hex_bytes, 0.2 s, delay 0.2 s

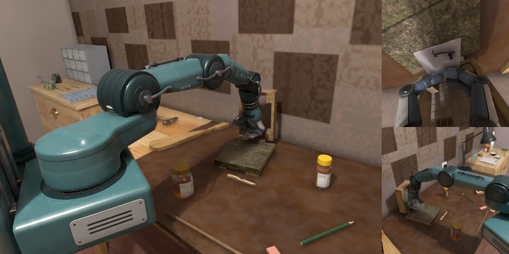R 199 449 944, 15 95 27, -67 -10 74, 0, tips 0 -10 108, 10 4 108, -10 6 109. Camera 515, -3 40 92, 100 8 0

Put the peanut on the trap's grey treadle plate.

800800800800800800F5E800800800800800800800800800
